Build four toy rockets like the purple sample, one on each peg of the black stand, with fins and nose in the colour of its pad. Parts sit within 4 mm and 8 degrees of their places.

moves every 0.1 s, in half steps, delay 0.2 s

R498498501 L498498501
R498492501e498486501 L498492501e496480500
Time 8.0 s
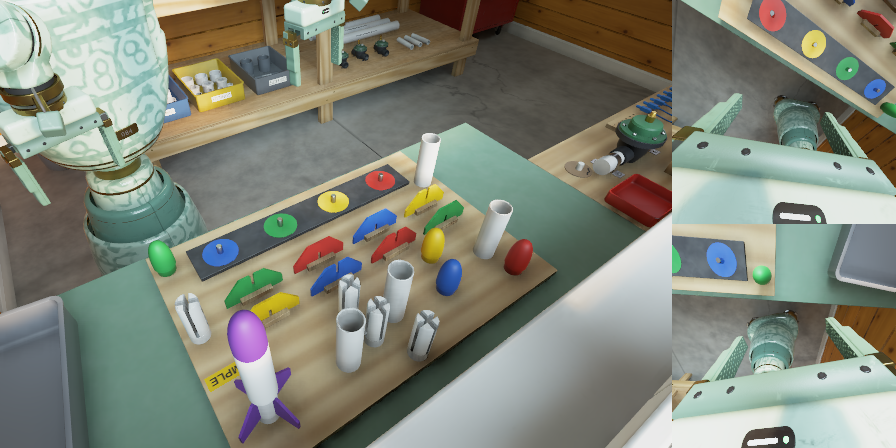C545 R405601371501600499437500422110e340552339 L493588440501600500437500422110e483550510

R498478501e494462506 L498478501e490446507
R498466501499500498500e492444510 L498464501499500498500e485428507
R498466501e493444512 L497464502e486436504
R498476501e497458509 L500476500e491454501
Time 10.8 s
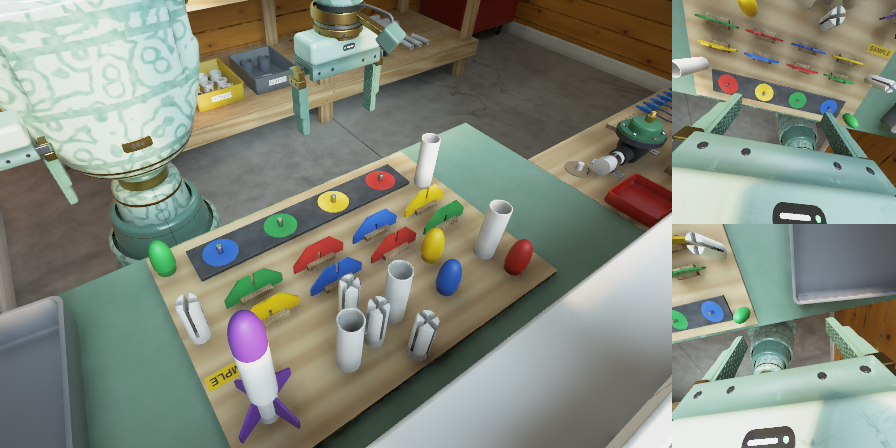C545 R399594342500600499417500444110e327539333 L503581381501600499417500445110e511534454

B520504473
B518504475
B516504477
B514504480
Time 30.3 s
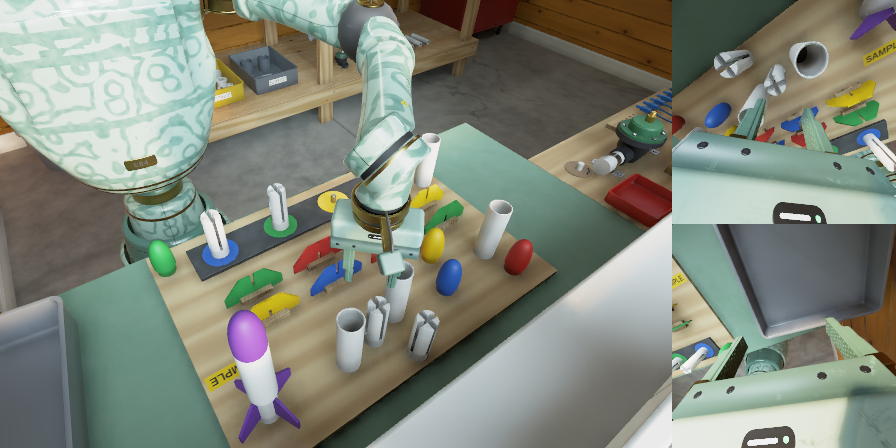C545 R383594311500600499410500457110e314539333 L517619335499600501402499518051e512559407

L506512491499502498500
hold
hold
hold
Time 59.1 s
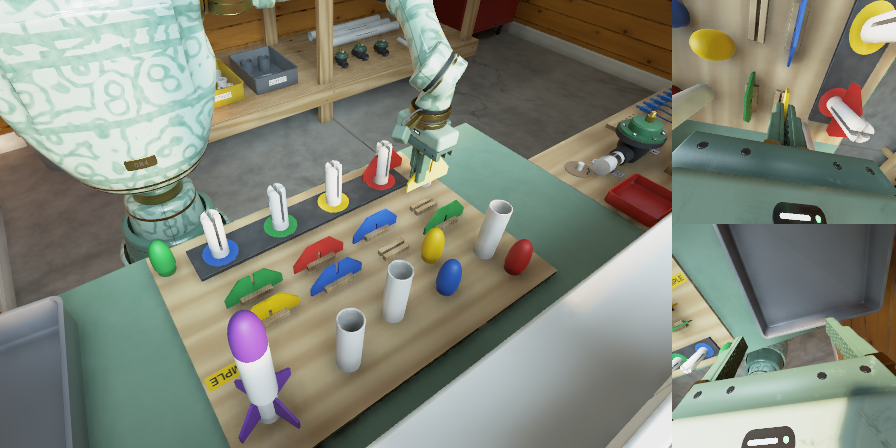C545 R383594311500600499410500457110e314539333 L540624406500600499444501583003e527556477

L396456501
L387454502
L387456502
L391466501
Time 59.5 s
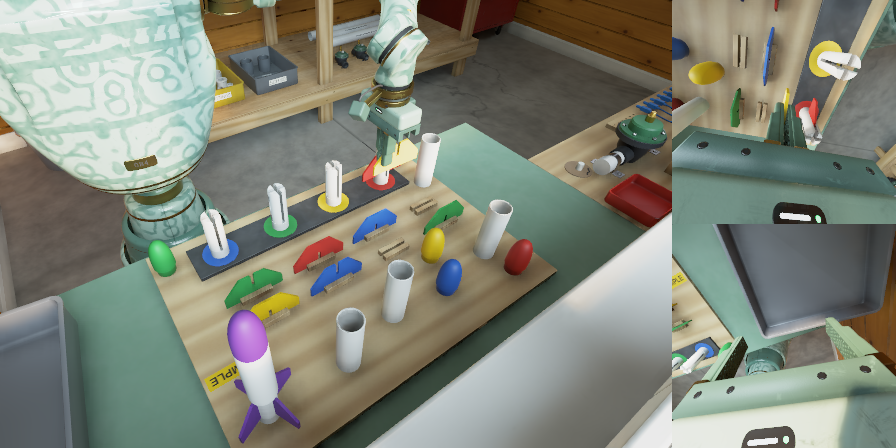C545 R383594311500600499410500457110e314539333 L519614407501600499444501583003e527554479

L401480502e509494470
L423490502e508492471
L443498501
L469502501
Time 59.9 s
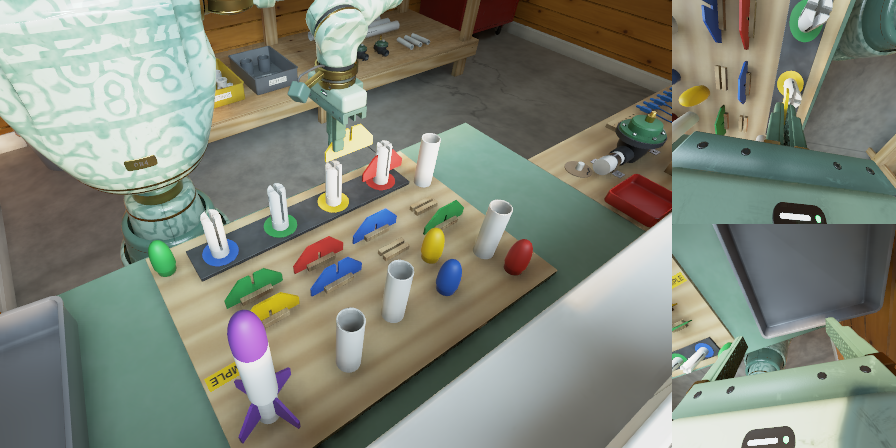C545 R383594311500600499410500457110e314539333 L499609408501600499444501583003e528553474

hold
hold
hold
L498520501
L498538501
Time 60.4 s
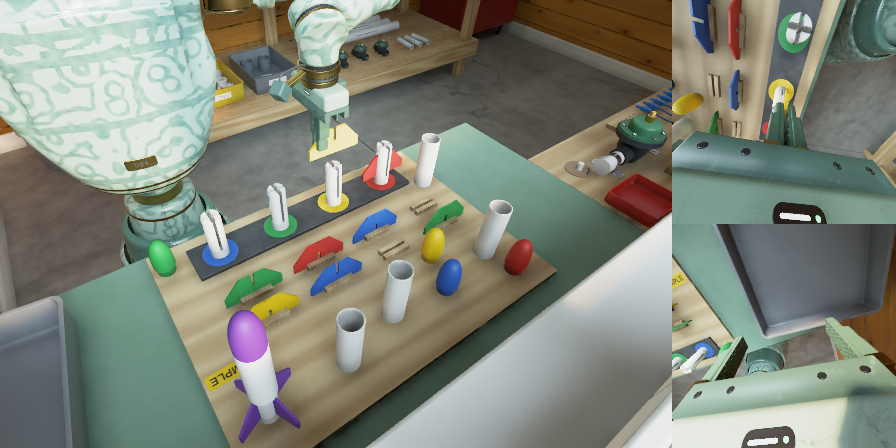C545 R383594311500600499410500457110e314539333 L495609408500600500444500583003e528553472

L501536502
L501526502500500500500
L498518501
L498516501
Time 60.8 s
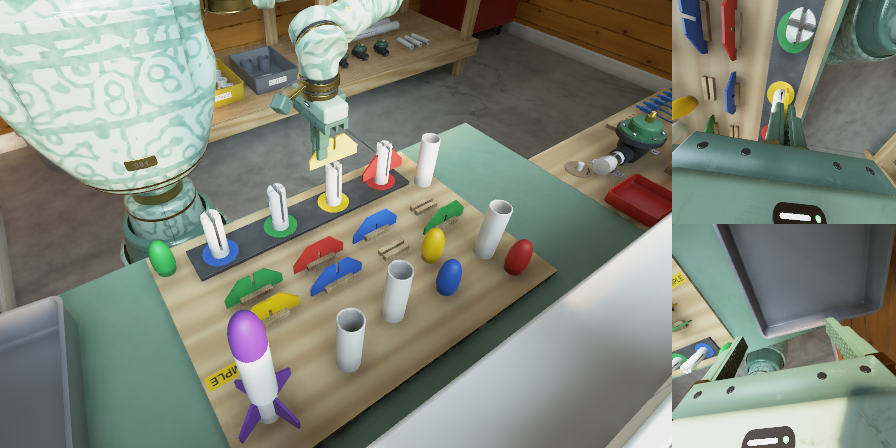C545 R383594311500600499410500457110e314539333 L495616408500600500444500583003e528555472

L500526500
L500538500
L499546503
L499550503
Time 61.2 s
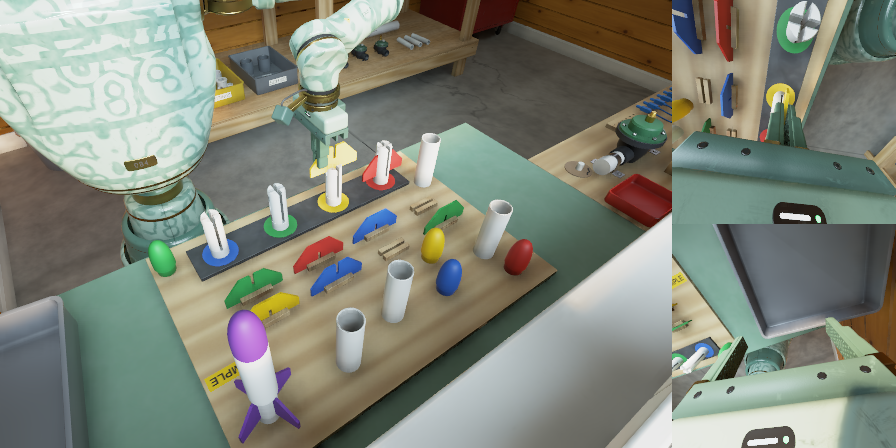C545 R383594311500600499410500457110e314539333 L495622408500600500444500583003e529556471

L499550503
L500548500
L500536500
L501524502
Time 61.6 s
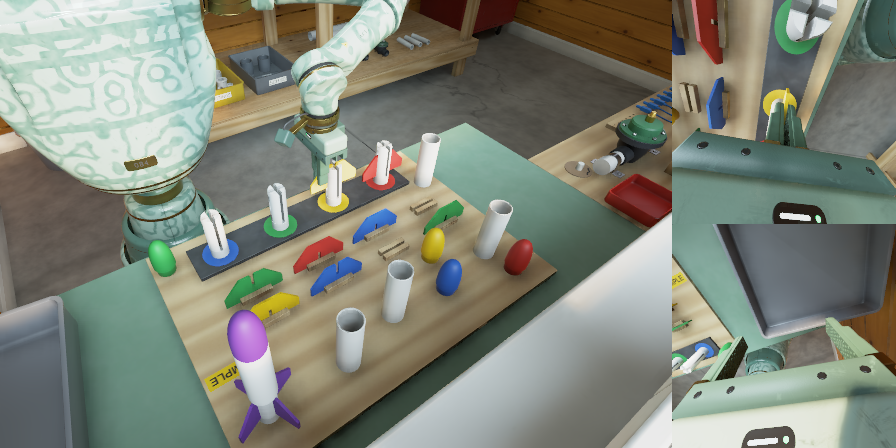C545 R383594311500600499410500457110e314539333 L495633408500600500444500583003e529560469

L501512502
hold
hold
L501506502500500500518
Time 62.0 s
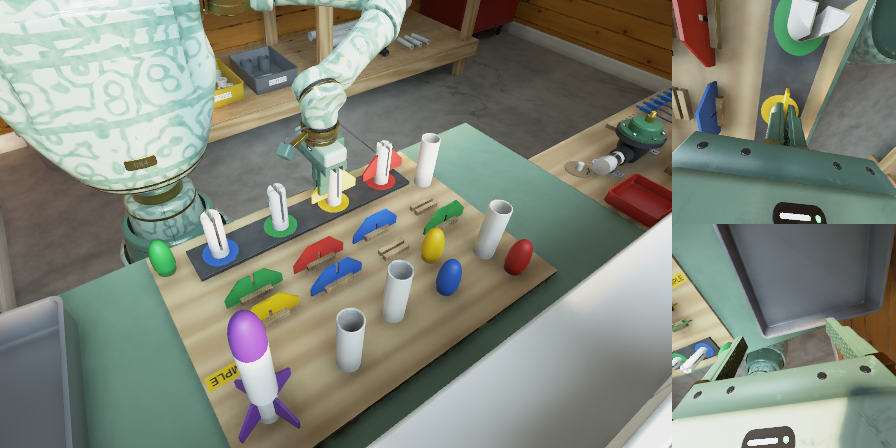C545 R383594312500600499410500457110e314539333 L495637408500600500444500583003e529561469

hold
hold
hold
hold
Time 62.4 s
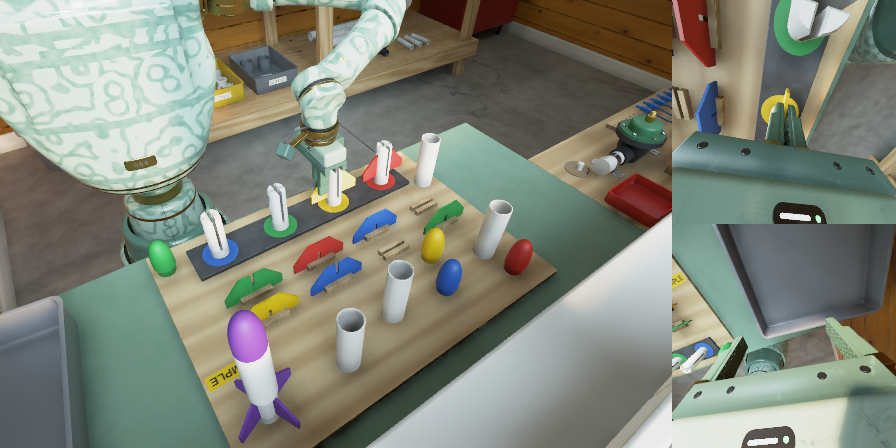C545 R383594311500600499410500457110e314539333 L495637408500600500444501583003e529561469

hold
L497494499
L497476499
L500454500
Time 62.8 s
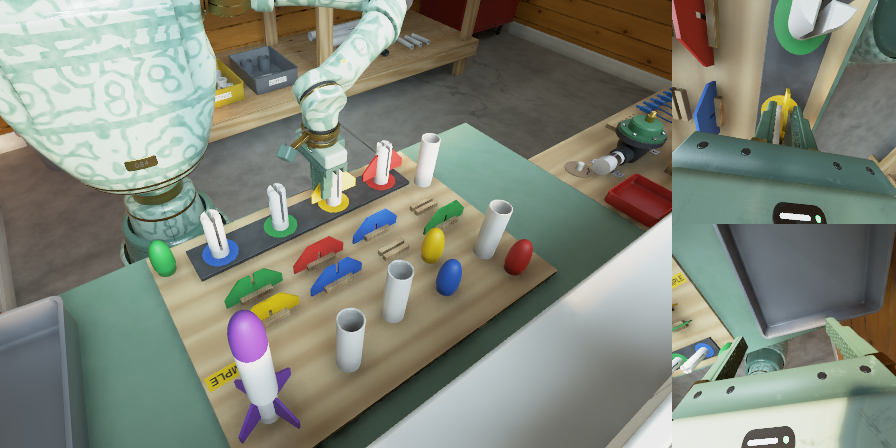C545 R383594311500600499410500457110e314539333 L495638408500600500444500583021e529561469

L500432500
L499420498
L500432493
L501454483
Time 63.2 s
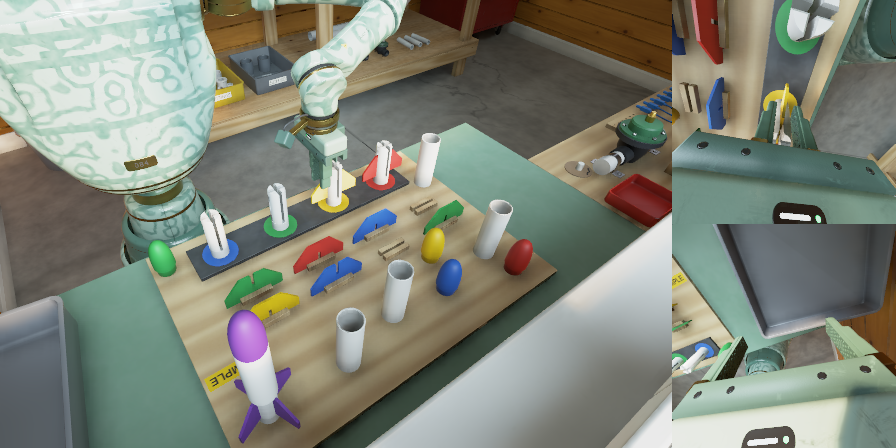C545 R383594311500600499410500457110e314539333 L495626408500600499444501583021e529557471

L501482461
L503506438
L504522414e506506410
L506532396
